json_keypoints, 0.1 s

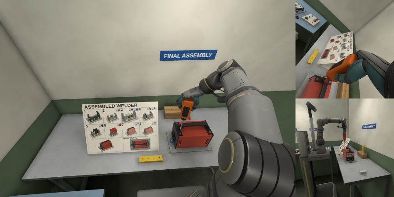R 409 -49 333, 1 -2 -100, 37 93 -1, 36, tips 15 16 105, 18 65 105, 4 64 106. Base. Camera 25 153 715, 77 -5 -64, -7 -100 0
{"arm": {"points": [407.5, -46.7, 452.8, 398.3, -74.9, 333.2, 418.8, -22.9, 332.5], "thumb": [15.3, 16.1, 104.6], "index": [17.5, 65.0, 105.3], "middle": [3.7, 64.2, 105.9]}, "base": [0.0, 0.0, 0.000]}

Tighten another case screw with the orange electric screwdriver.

{"arm": {"points": [400.5, -47.8, 437.8, 395.2, -69.5, 318.1, 407.4, -30.5, 317.5], "thumb": [15.6, 45.3, 94.6], "index": [17.1, 49.3, 102.3], "middle": [4.0, 50.9, 101.9]}, "base": [0.0, -0.2, 0.000]}
